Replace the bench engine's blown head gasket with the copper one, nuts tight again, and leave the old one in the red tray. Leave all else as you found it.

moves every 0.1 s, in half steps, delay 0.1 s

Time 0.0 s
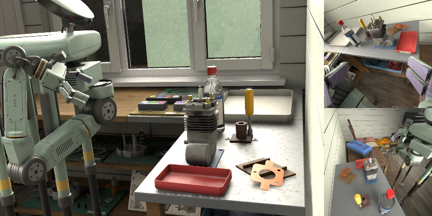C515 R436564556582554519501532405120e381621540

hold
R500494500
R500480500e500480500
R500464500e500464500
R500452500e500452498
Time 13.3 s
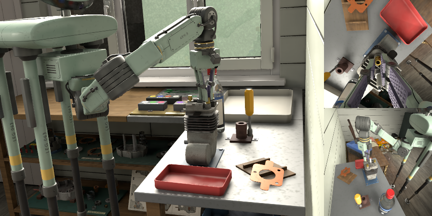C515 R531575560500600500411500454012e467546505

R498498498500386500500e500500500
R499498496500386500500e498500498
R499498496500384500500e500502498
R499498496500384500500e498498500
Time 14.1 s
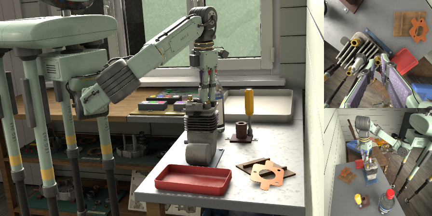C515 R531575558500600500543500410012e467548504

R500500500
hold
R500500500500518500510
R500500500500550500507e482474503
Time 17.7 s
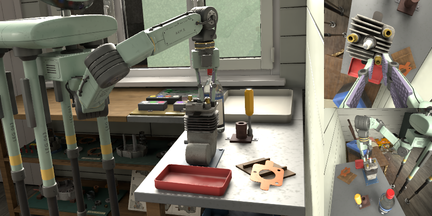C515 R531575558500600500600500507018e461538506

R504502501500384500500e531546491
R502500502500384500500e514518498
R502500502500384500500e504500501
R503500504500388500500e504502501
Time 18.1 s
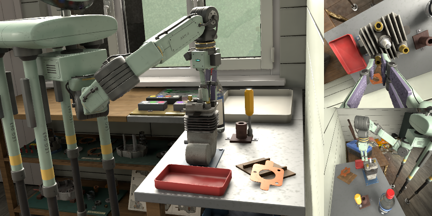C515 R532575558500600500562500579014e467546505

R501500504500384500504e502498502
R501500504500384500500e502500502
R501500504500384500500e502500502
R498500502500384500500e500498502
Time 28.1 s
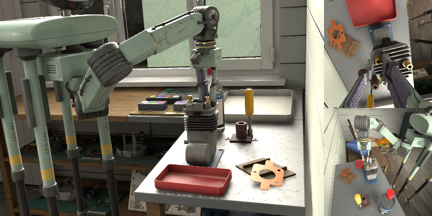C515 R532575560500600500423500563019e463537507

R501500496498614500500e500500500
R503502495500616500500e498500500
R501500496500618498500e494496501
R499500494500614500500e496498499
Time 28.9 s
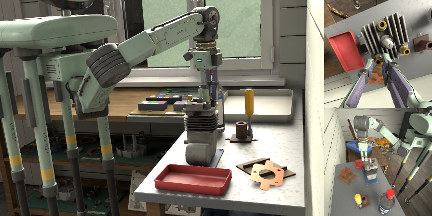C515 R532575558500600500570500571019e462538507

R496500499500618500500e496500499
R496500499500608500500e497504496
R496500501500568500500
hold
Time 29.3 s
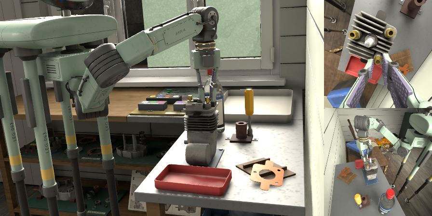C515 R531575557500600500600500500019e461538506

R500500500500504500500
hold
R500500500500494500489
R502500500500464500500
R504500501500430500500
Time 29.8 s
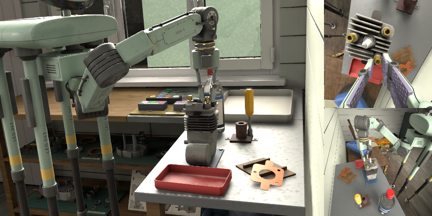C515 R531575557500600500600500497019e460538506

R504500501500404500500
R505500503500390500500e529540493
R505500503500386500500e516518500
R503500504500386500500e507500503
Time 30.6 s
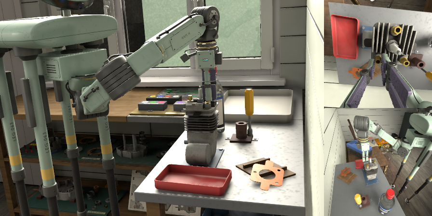C515 R533575559500600500514500599014e467546505

R497498505500384502500e502498502
R497498505500386500500e502502500
R496498503500382500500e498498500
R494498503500386500500e500500500
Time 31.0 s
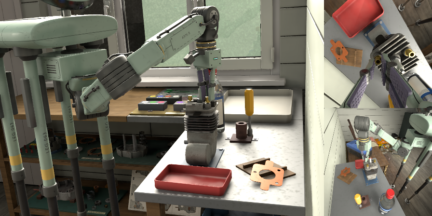C515 R532575560500600500436500577014e468546505

R494498501500388500500e498500498
R494498501500386500500e498498500
R494498499500384500500e496496501
R495498497500384500500e494494501
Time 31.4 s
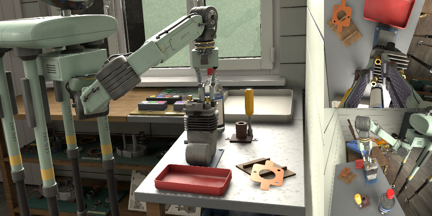C515 R531575560500600500400500505014e467546505

R495496497500386500500e494494499
R495496497498386500500e500504498
R497496494498384500500e498500498
R497496494500386500500e492492499
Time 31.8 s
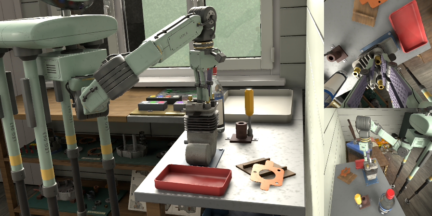C515 R530575560500600500430500429014e466546505

R499496494500384500500e496498499
R501496494500382500500e500504498
R501496494500384500500e506512497
R501496496500392498500e514524496
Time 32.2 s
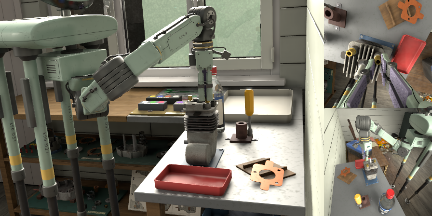C515 R530575559499600500505500400014e466546504

R501496496500430498500
R502496498500472500500
R500496500500496500500
hold
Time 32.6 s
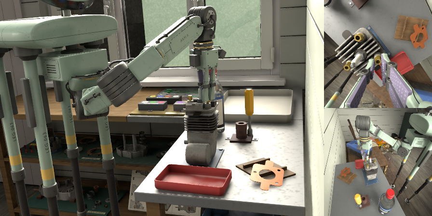C515 R530575558499600500554500416014e468550504

R500496500500508500510
R500496502500536500505e488478504
R499498504500570500500
R499500504500594500500e473458506
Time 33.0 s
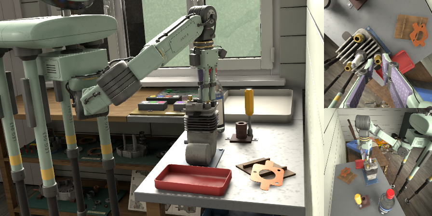C515 R530574558500600500545500411019e467548504

R499502504500608498500
R501502504500614498500e468448515
R503500506500616500500e483468511
R503500504500616500500e493482507
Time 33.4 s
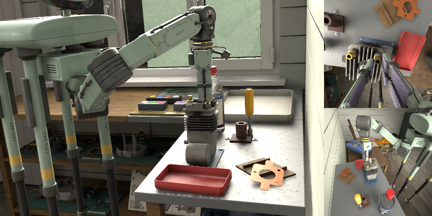C515 R530575559500600500473500404019e462539506

R505500505502614500500e500494502
R505502503500616500500e504502501
R504500501500616500500e510510498
R504502501500614500500e502500502
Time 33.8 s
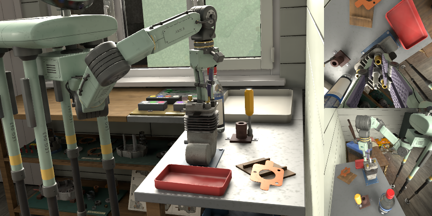C515 R531575560500600500410500456019e462537507

R506500499500616500500e502498502
R504500499500614500500e506504499
R504500497500616500500e502498502
R504502497500614500500e502500502
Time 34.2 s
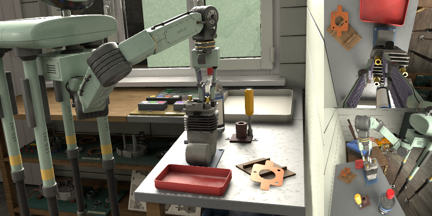C515 R532575560500600500407500537019e463537507

R503500495500618500500e504506499
R503500495500614500500e500500500
R503500493500616500500e500500500
R501500494500614500500e494494501
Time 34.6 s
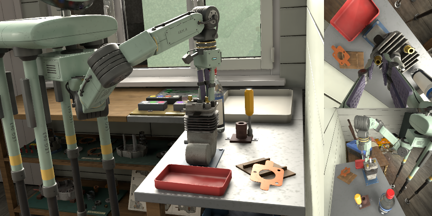C515 R533575559500600500465500594019e463538507

R499502494500614500500e496498499
R497502494500616500500e499506496
R497500496500618500500e496502499
R497500496500614500500e494498499
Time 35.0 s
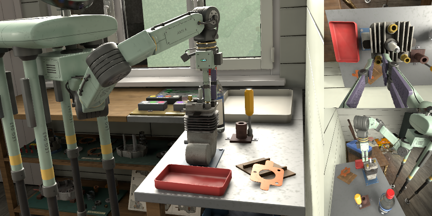C515 R532575558500600500546500589019e462538507

R495500497500616500500e497504496
R494500499500616500500e495500497
R496502499500608500500e498502498
R496502501500568500500
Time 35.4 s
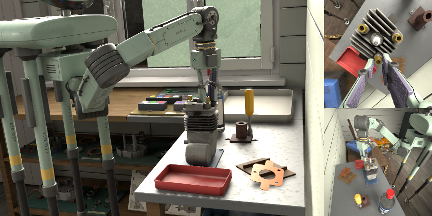C515 R532575557500600500597500526019e461538506

R498500500500526500500
hold
hold
R502500500500464500489
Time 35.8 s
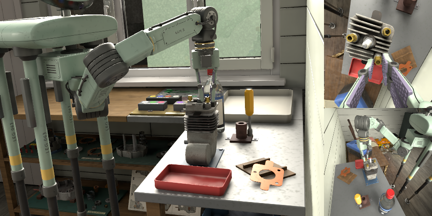C515 R531575557500600500600500496019e460537506

R504500499500428500500
R506502501500402500500
R505500503500392500500e530538495
R505500503500388500500e516516500
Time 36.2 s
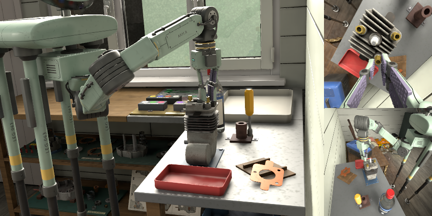C515 R532575557500600500592500538014e464544505

R505500503500386500500e507500503
R503500504500384500500e509502503
R503498504500386500500e503496504
R501498506500384500500e502498502
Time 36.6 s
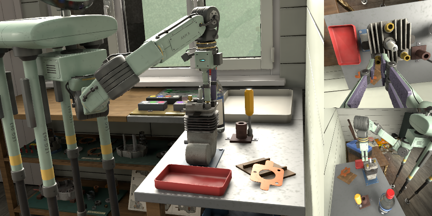C515 R533575558500600500535500594012e467546505

R499498506500384500500e502498502
R499498504500386500500e502498502
R497498505500384500500e502502500
R496498503500382500500e498498500
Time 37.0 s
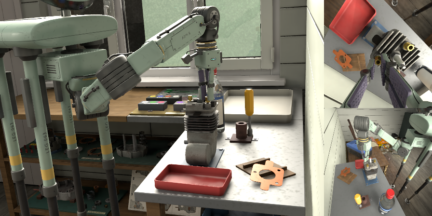C515 R533575559500600500455500589012e468546505

R496498503500384500500e500500500
R494498503500386500500e498500498
R494498501500384500500e496498499
R494496499500386500500e498502498
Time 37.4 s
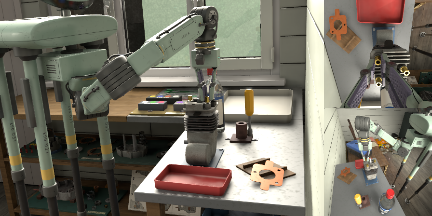C515 R532575560500600500403500525012e468546505

R494496499500384500500e496500499
R495496497500384500500e492492499
R495496497500384500500e496498499
R497496496500384500500e496498499
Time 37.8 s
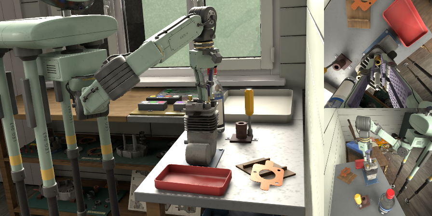C515 R531575560500600500416500446012e466546505

R497496494500386500500e492492501
R497496494500384500500e498502498
R499496494500384500500e502506498
R501496494500386500500e506510497
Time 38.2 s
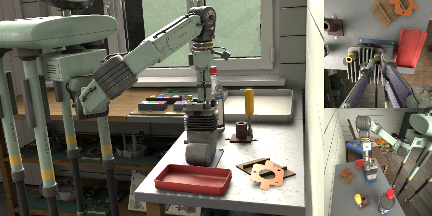C515 R530575559500600500485500401012e466546504

R501494494500394500500e514522498
R501494496500430500500
R500494498500472500500
hold
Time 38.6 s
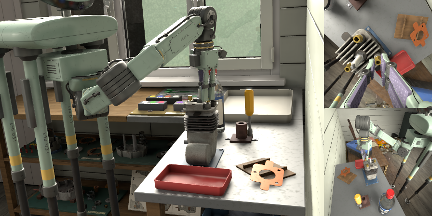C515 R530575558499600500552500414012e468550504

hold
R500496500500528500510e490484502
R498496502500560498507
R499498504500588498500e475458506
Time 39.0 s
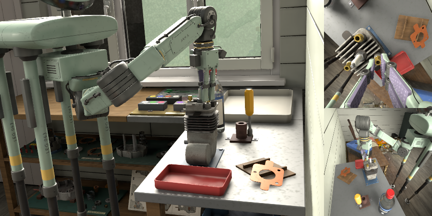C515 R530575558499600500548500412012e468549504

R499500504500606500500e471448511
R501502504500614500500e470444515
R501502504500608500500
R500502502500572500500e491482507
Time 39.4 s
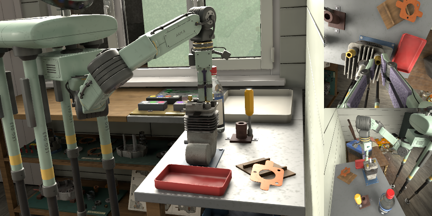C515 R530575559500600500480500402016e462540506

R500502502500528500500
hold
hold
hold
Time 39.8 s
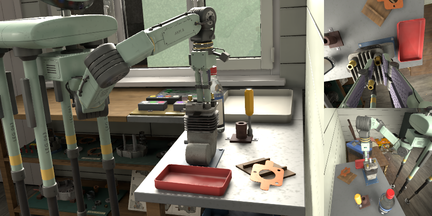C515 R530576559500600500450500413019e461538506

hold
R500498498500476500489
R500498498500448500500
R499498496500418500500e521538489
R499498496500398500500e525542490
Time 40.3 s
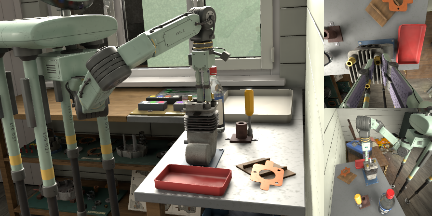C515 R530575559500600500466500406015e462541505

R499496494500388500500e529548491
R499496494500392500500e521534495
R499496496500432500500
R500496498500474500500
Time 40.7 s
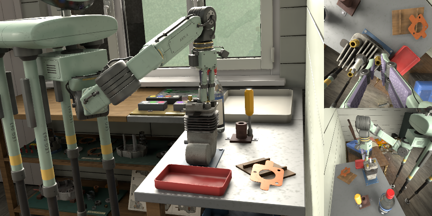C515 R530575558500600500540500408012e467549504

Re498494502
hold
hold
R498496500500530500510
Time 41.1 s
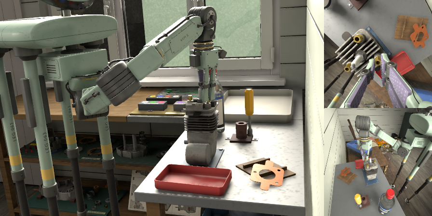C515 R530575558500600500551500414012e468550504

R498498500500560500507e484472504
R498500502500588500500
R499504506500606500500e472450513
R501504506500614500500
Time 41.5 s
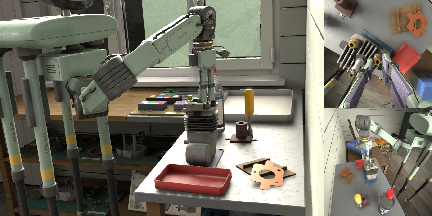C515 R530575558500600500516500401020e465545504

R501502506500610500500e485470510
R500500502500568500500
R502500502500526500500e504504499
R500500500
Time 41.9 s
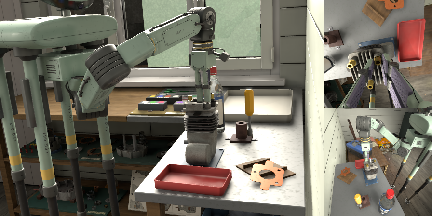C515 R530576559500600500449500414020e461538506

hold
R500500498500494500489
R500498500500476500500
R500498498500452500500e511522492
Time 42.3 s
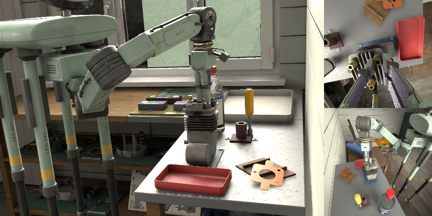C515 R530576559500600500448500415019e462539506

R499498496500420500500
R499498494500396500500e525544490
R499496494500386500500e512520496
R501496494500392500500e506512497
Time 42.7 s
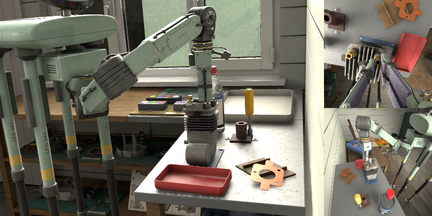C515 R530575559500600500498500400013e466547504

R501496496500432500500
R500496498500472500500
hold
hold
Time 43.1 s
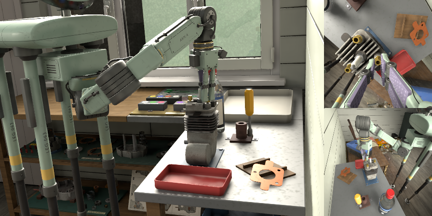C515 R530575558500600500547500412012e467549504

R500500500500500500500
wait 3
R500498500500506500510
R500496500500518500507
R498496502500556500500e484472504
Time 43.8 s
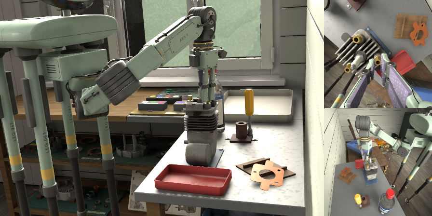C515 R530575558500600500547500412012e467549504

R499496504500592500500e473454508
R499498504500612500500
R501498504500618500500e470444517
R503500504500614500500e484466513
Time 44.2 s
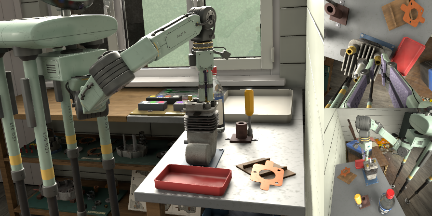C515 R530575559500600500482500402019e462539506

R503502504500616500500e499492504
R503502506500614500500e505498503
R505502503500616500500e505498503
R505502503500616500500e506502501
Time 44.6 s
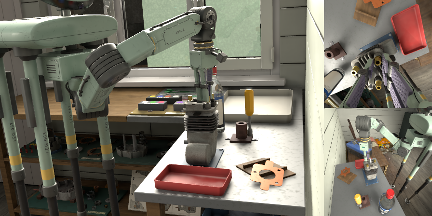C515 R531575560500600500421500439020e461537507

R504502501500608500500e504500501
R504500499500568500500
R502500500500528500500
R500500500
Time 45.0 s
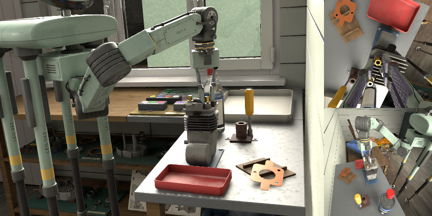C515 R531576560500600500400500505020e462537507

hold
R498500500500492500489
R498498500500452500500
R496498499500408500500e522542486
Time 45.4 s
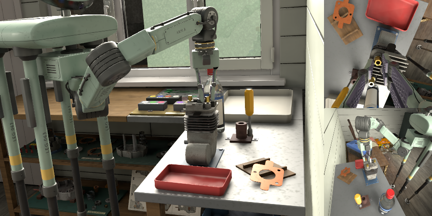C515 R531576560500600500400500505019e462537507

R495500497500388500500
R495500497500384500500e515532492
R495498497500386500500e505516495
R497498494500384500504e496500499
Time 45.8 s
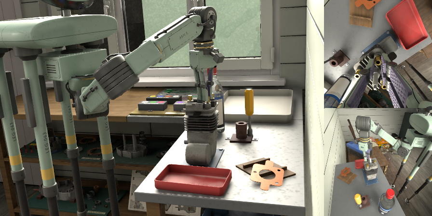C515 R530575560500600500422500438014e466546505

R497498494500386500500e492494499
R499496494500384500500e498500498
R499496494500384500500e508516497
R501498496500390500500e506512497
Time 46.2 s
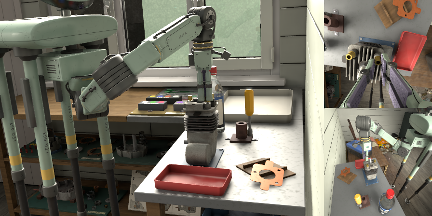C515 R530575559500600500493500400014e466546504

R502500498500430500500
R500500500500474500500e498496500
R500500500
hold
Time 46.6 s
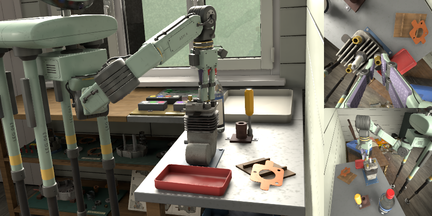C515 R530575558500600500544500410014e466547504

R500496500
R500486500
R501472496500504500500
R506468473500526500500
